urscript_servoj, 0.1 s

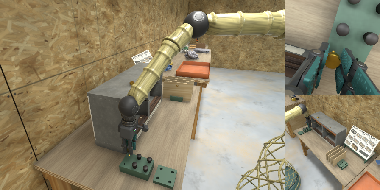R joints 94 -2 40 63 119 49 65, 865 85 85, 5 -3 -100, 20 98 -2, 23. Torso joints 795. Base. Camera 700 654 632, 15 -90 -42, -99 -16 -1
servoj([1.6457, -0.0315, 0.6990, 1.1025, 2.0692, 0.8573, 1.1323])
rq_move(204)
set_torso([0.795])
set_base([0.000, 0.000, 0.0000])

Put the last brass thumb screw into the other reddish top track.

servoj([1.7394, -0.0248, 0.6812, 1.2349, 2.0363, 0.8929, 1.1305])
rq_move(255)
set_base([0.000, 0.000, 0.0001])
